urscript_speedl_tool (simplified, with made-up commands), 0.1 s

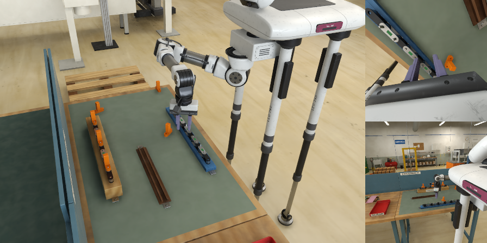R 10 783 1096, 0 100 -1, -100 0 9, 34. Base. Camera 1738, 0 57 82, 100 -1 0

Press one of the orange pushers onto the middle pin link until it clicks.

speedl(in_tool([-0.123, 0.175, 0.033, 0.00, 0.01, 1.02]), a=5)
rq_move(176)
set_base([0.000, 0.000, 0.00])
